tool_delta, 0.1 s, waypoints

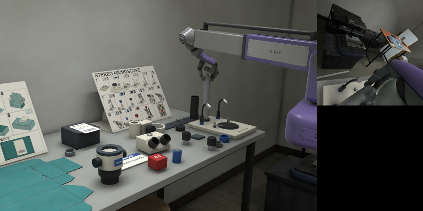R 249 289 1722, 0 100 0, 100 0 6, 29, tips 15 25 122, 24 69 123, 6 68 123, -8 28 66, -17 30 57. Base. Camera 530, 1 24 97, 100 -3 0

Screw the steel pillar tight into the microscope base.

R500501500500499426507t501497500i500504500m500504500r500500501l500500500 B501500500
